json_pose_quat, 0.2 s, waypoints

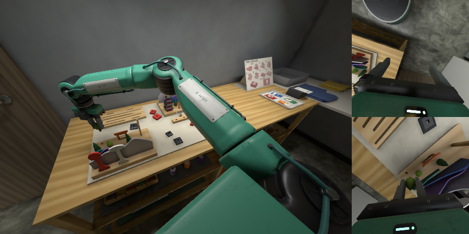R 693 31 160, 0 -1 -100, -64 -77 0, 27. L 431 365 255, 0 0 -100, 0 100 0, 110. Base. Head -34 39. Camera 126 -46 566, 64 -44 -63, -57 -82 0
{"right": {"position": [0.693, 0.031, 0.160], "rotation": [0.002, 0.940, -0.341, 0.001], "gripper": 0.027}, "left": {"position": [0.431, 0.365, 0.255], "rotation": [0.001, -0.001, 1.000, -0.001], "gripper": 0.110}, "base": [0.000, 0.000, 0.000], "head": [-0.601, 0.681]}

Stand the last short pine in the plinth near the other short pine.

{"right": {"position": [0.697, 0.052, 0.118], "rotation": [0.000, 0.940, -0.341, 0.003], "gripper": 0.014}}
